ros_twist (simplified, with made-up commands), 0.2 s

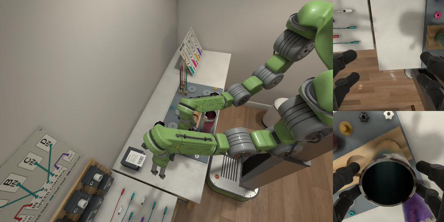R 461 153 212, 0 0 -100, 41 91 0, 77, tips 19 -47 146, 18 46 146, -18 46 146, -18 -47 147. L 492 389 329, 0 0 -100, -10 -99 0, 88, tips 18 52 146, 18 -52 146, -18 -52 146, -18 52 146. Base. Camera 359 565 1022, 27 -52 -81, -93 -35 -8

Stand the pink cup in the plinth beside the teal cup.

right_twist: {linear: {x: -0.002, y: -0.008, z: 0.066}, angular: {x: -0.01, y: 0.00, z: -0.04}}
right_gripper: {position: 0.078}
right_thumb: {thumb_x: 0.000, thumb_y: 0.000, thumb_z: 0.000}
right_index: {index_x: 0.000, index_y: 0.000, index_z: 0.000}
right_middle: {middle_x: 0.000, middle_y: 0.000, middle_z: 0.000}
right_ring: {ring_x: 0.000, ring_y: 0.000, ring_z: 0.000}
left_twist: {linear: {x: 0.008, y: -0.010, z: -0.006}, angular: {x: 0.00, y: 0.00, z: 0.00}}
left_gripper: {position: 0.088}
left_thumb: {thumb_x: 0.000, thumb_y: 0.000, thumb_z: 0.000}
left_index: {index_x: 0.000, index_y: 0.000, index_z: 0.000}
left_middle: {middle_x: 0.000, middle_y: 0.000, middle_z: 0.000}
left_ring: {ring_x: 0.000, ring_y: 0.000, ring_z: 0.000}
cmd_vel: {linear: {x: 0.000, y: 0.000}, angular: {z: 0.00}}
